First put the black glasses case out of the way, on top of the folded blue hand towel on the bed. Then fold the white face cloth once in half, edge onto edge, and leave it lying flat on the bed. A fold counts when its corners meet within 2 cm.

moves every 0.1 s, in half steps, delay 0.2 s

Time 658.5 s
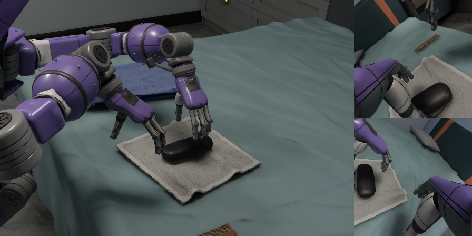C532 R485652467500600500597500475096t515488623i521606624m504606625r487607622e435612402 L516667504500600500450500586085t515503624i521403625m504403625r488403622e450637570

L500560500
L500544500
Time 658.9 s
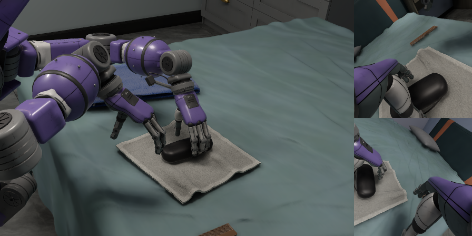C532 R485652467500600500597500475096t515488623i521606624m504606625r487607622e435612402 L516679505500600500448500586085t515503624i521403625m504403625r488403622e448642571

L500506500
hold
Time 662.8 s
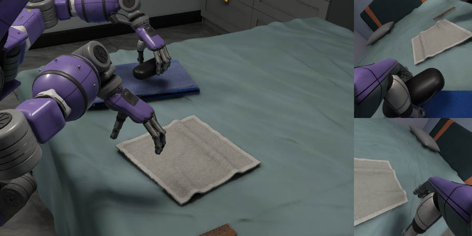C532 R485652467500600500597500475096t515488623i521606624m504606625r487607622e435612402 L486664588501600500421501562063t516492624i521415625m504414625r488413622e395624599

L486570541
L494562520
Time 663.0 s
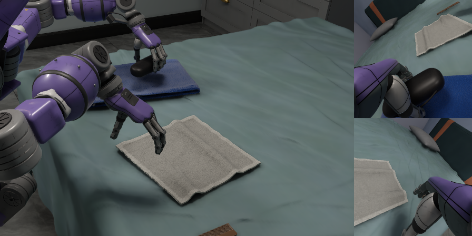C532 R485652467500600500597500475096t515488623i521606624m504606625r487607622e435612402 L482668600500600500418500557063t516492624i521415625m504414625r488413622e393624599

L497544508
L500522500
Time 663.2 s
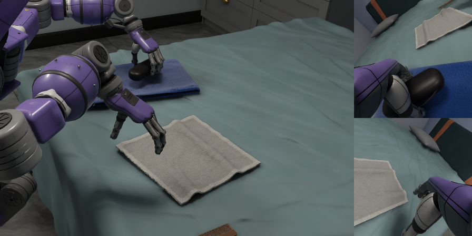C532 R485652467500600500597500475096t515488623i521606624m504606625r487607622e435612402 L480675605500600500417500556063t516492624i521415625m504414625r488413622e392624599

hold
hold
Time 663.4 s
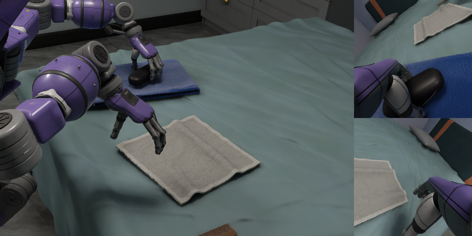C532 R485652467500600500597500475096t515488623i521606624m504606625r487607622e435612402 L479680606500600500417500556063t516492624i521415625m504414625r488413622e392625599

hold
hold
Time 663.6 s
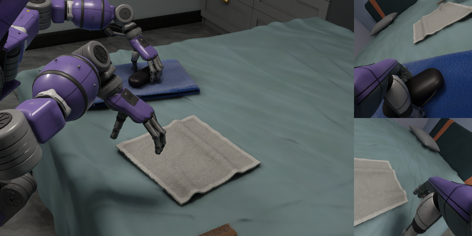C532 R485652467500600500597500475096t515488623i521606624m504606625r487607622e435612402 L479681606500600501417500556063t516492624i521415625m504414625r488413622e392625599

L500500500t500491500i499507500m500503500
Lt500497500i500502500m500501500r500501500
Lt500501500i500499500m500499500r500499500
Lt500501500i500499500m500499500r500498500
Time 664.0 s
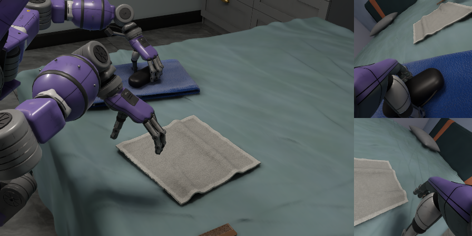C532 R485652467500600500597500475096t515488623i521606624m504606625r487607622e435612402 L480681606500600501417500556063t515492624i521414625m504414625r488413622e392625599

Lt500501500i500498500m500498500r500497500
Lt500501500i500498500m500497500r500497500
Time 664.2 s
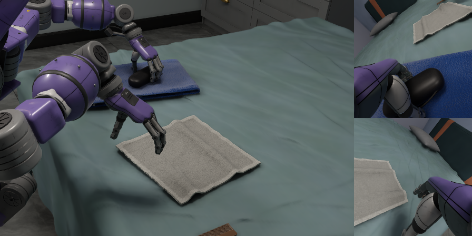C532 R485652467500600500597500475096t515488623i521606624m504606625r487607622e435612402 L480681606500600501417500556066t515494624i521413625m504413625r488413622e392625599

Lt500505500i500494500m500494500r500495500
Lt500512500i500490500m500490500r500490500
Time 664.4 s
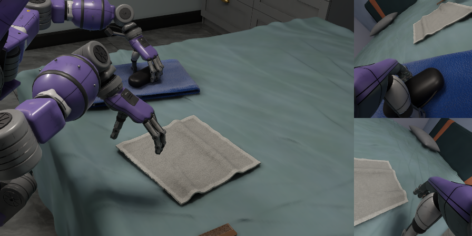C532 R485652467500600500597500475096t515488623i521606624m504606625r487607622e435612402 L480681606500600501417500556068t515495624i521412625m504412626r488411622e392625599

Lm500492500r500492500
Lt500505500
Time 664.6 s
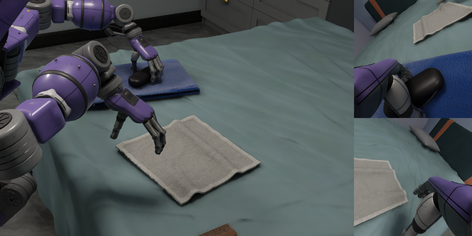C532 R485652467500600500597500475096t515488623i521606624m504606625r487607622e435612402 L480681606500600501417500556071t515496624i521410625m504409626r488409622e392625599

hold
hold
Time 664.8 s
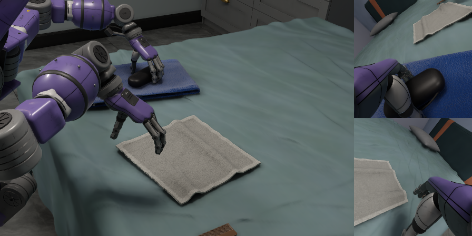C532 R485652467500600500597500475096t515488623i521606624m504606625r487607622e435612402 L480681606500600501417500556090t515506624i521402625m504402626r488402622e392625599

R506502499500496500500t500505501i500495501m500494500r500495500 L500478500t500494500i500505500m500505500r500505500
R508504498500494500500t500511501i500489501m500489500r500489500 L500452500t500489500i500511500m500511500r500511500
R512508496500490500500t500511501i500488501m500488500r500488500 L504422493t500488500i500512500m500512500r500512500
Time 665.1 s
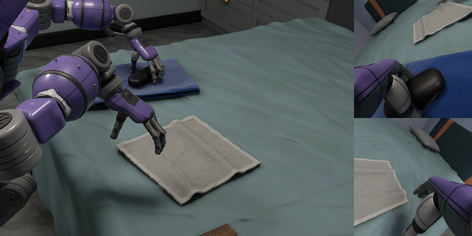C532 R485652467500600500597500475096t515488623i521606624m504606625r487607622e435612402 L480681606500600501417500556088t515505624i521402625m504402626r488402622e392625599

R515510495500486500500t500513500i500488500m500488500r500488500 L511410483t499488500i500511500m500512500r500512500
R519512496500484500500t500512500i500489500m500488500r500488500 L528428461499490502500t499488500i500512500m500512500r500512500
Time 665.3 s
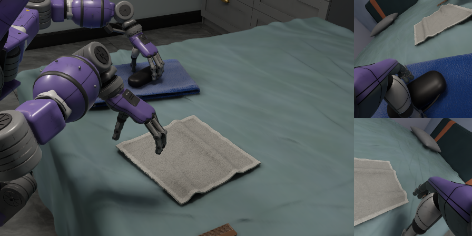C532 R486653467500600500597500477093t515493624i521600625m504601625r488602622e435612401 L480677606501600501417500556078t516500624i521407626m504406626r488406622e392624599

R522512495500482500500t500512500i500489500m500488500r500488500 L544456440499482502500t500489500i500512500m500512500r500512500
R524514496500480500500t500513500i500489500m500488500r500488500 L557482423500476500500t500490500i500512500m500512500r500511500e527506499
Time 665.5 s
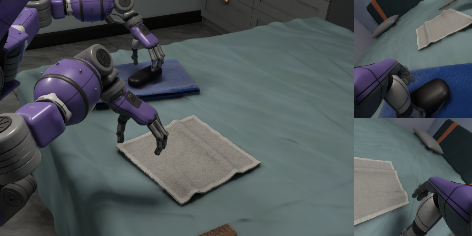C532 R487654466500600500598500480081t515499624i521594626m504595625r488595622e435613400 L480670605501600501417500556066t516494624i521413625m504413626r488413622e392623599

R525514495500478500500t500512500i500488500m500488500r500488500 L565498411500476500500t500491500i500505500m500506500r500505500
R527514496501478498500t500510500i500488500m500488500r500488500 L568504406498474499500t500498500i500504500m500504500r500504500
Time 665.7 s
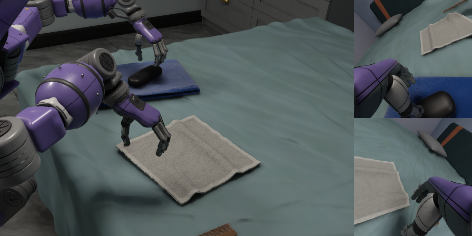C532 R489655466500600500599500488063t515508624i521585626m504586625r488586622e435614399 L485662599500600500414500551049t515486624i521422626m504422626r488422622e394622599

R527514496501478498500t500508500i500495500m500495500r500495500 L568508406498474499500t500497500
R524514496500480500500t500502500i500496500m500496500r500496500 L565506407498474499500i500503499m500502499
